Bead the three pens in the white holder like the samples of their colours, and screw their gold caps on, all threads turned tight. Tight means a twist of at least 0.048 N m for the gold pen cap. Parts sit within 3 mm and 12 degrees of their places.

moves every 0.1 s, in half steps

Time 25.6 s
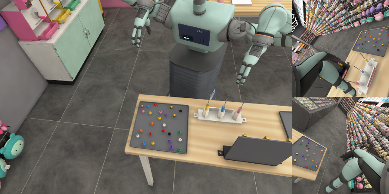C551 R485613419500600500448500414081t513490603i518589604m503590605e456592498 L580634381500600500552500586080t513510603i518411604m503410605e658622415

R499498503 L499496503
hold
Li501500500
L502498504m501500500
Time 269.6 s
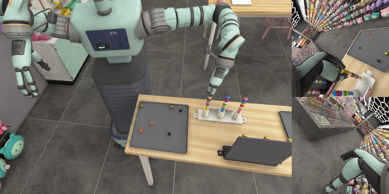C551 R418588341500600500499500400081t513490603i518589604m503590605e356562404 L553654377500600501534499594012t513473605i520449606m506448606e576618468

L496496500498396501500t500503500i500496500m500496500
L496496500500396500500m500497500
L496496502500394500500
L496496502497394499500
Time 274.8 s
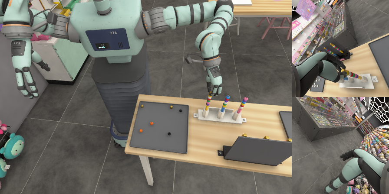C551 R418588341500600500499500400081t513490603i518589604m503590605e356561404 L553654377500600502471499596006t514469604i520451605m505450605e576612466

L498498501498606501500
L501498502498604501500
L501496502498604501500
L500496500498606501500
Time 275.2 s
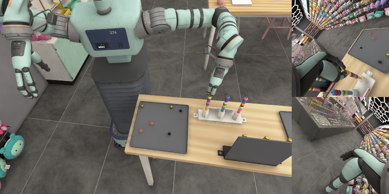C551 R418588340500600500499500400081t513490603i518589604m503590605e356561404 L553654377500600501548499588006t514469603i520451605m505450605e576623468

L500496500500606500500
L498496501500606500500
L498496501498602501500t499491497
L498494501498540501500t499496499i499503499m500502499
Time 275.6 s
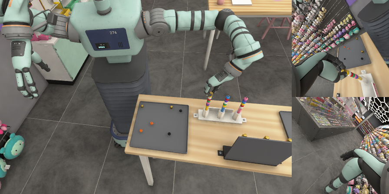C551 R418588340500600500499500400081t513490603i518589604m503590605e356561404 L553654376500600500594500533006t514470604i520451605m505450605e576619454

L497494504500456500500t500501500i500499500m500499500
L495496509500408500500e499530563
L497494508499396498500t501501500i500498500m500498500e496522562
L497494504499396498500t501502500i500497500m500498500
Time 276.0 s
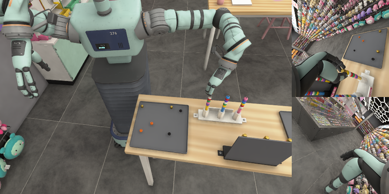C551 R418588341500600500499500400081t513490603i518589604m503590605e356562404 L553654377500600501562499579010t513471604i520449605m505448605e576623465

L496496500500396500500
L496498502500396500500t500501500m500499500
L496496502498396501500
L496496502498394501500t499501500i500499500
